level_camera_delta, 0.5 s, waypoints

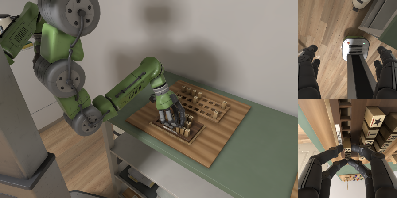R 107 602 661, 40 87 -27, 63 -5 77, 15, tips 18 -15 147, 18 16 147, -18 8 146, -18 -7 146. L -462 472 903, 0 100 0, 97 0 -24, 126, tips 18 74 147, 18 -74 147, -18 -74 147, -18 74 147. Base. Camera 665, -1 58 81, 100 2 0

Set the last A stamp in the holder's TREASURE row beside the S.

R506479503500500500508t500496499i500504499m500510500r500490500 L500500500 B500500500
